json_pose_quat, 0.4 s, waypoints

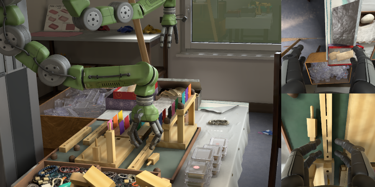R 506 -58 50, -1 -1 -100, -100 -3 1, 36, tips 18 -26 147, 18 26 147, -18 26 147, -18 -26 146. L 383 668 293, 0 0 -100, 0 -100 0, 126, tips 18 74 147, 18 -74 147, -18 -74 147, -18 74 147. Base. Camera 980 -1340 621, -34 90 -27, 94 35 -3
{"right": {"position": [0.506, -0.058, 0.050], "rotation": [0.005, 0.719, -0.695, 0.000], "gripper": 0.036, "thumb": [0.018, -0.026, 0.147], "index": [0.018, 0.026, 0.147], "middle": [-0.018, 0.026, 0.147], "ring": [-0.018, -0.026, 0.146]}, "left": {"position": [0.383, 0.668, 0.293], "rotation": [0.001, 1.000, 0.000, -0.001], "gripper": 0.126, "thumb": [0.018, 0.074, 0.147], "index": [0.018, -0.074, 0.147], "middle": [-0.018, -0.074, 0.147], "ring": [-0.018, 0.074, 0.147]}, "base": [0.000, 0.000, 0.000]}

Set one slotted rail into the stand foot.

{"right": {"position": [0.508, -0.054, 0.031], "rotation": [0.000, 0.716, -0.698, 0.001], "gripper": 0.035, "thumb": [0.018, -0.025, 0.147], "middle": [-0.018, 0.025, 0.146], "ring": [-0.018, -0.026, 0.147]}, "left": {"position": [0.383, 0.668, 0.294], "rotation": [0.000, 1.000, 0.000, 0.000]}}
